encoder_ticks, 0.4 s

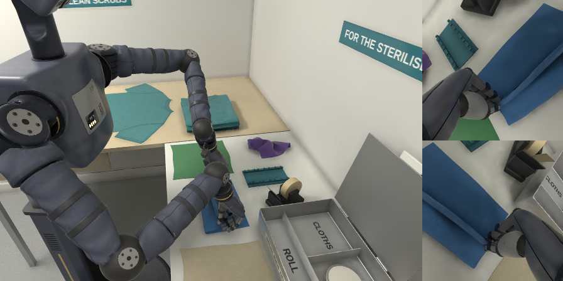R joints 41 21 -61 92 36 -84 35, 484 -56 883, -35 -14 -93, 86 34 -37, 0, tips 15 40 126, 21 51 126, 3 48 126, -12 47 122, -28 49 110. L joints 79 39 -117 109 52 -61 91, 433 150 881, -37 -3 -93, -92 -9 37, 0, tips 14 -39 125, 21 -51 126, 4 -49 125, -13 -47 122, -27 -49 109. Torso joints 813. Base. Camera 496 -663 1611, -6 83 -56, 100 6 -1
2514,2288,1358,3098,2463,1090,2445,0,15,40,126,21,51,126,3,48,126,-12,47,122,-28,49,110,2952,2496,715,3291,2636,1354,3081,0,14,-39,125,21,-51,126,4,-49,125,-13,-47,122,-27,-49,109,813,0,0,2048

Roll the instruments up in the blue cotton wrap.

2507,2287,1356,3087,2449,1115,2442,0,16,55,121,20,42,123,4,44,125,-12,47,122,-28,50,110,2939,2495,714,3281,2608,1364,3091,0,15,-52,121,20,-43,123,4,-46,124,-13,-47,122,-28,-50,110,813,0,0,2048
